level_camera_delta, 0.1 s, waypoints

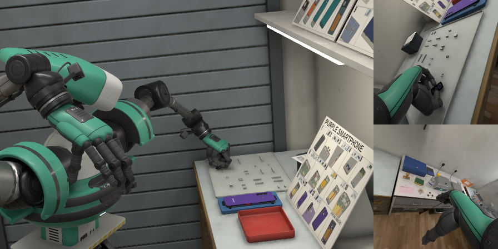R -179 349 949, 0 100 0, 90 0 -45, 96, tips 15 -12 123, 21 106 124, 4 106 125, -13 107 122, -28 104 102. L 60 793 2172, 6 100 7, -85 1 53, 6, tips 18 -31 107, 18 -61 108, 6 -43 68, -10 -40 61, -21 -40 55. Base. Camera 1650, -2 27 96, 100 9 0

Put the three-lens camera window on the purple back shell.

R499500500500500500500 L499490499500499500494t500497498i501504498m500500498r500500499l500500499 B500501500
